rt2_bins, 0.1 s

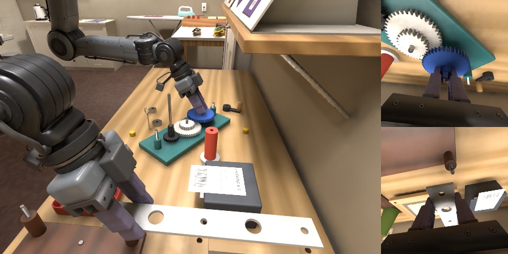R 326 -239 134, 42 0 -91, 0 100 0, 42. L 401 212 76, 49 -8 -87, 16 99 0, 19. Base. Camera 422 -420 409, -8 84 -54, 100 9 0

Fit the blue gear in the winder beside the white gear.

0 128 131 131 128 128 133 169 128 128 126 128 128 128 157 128 128 128
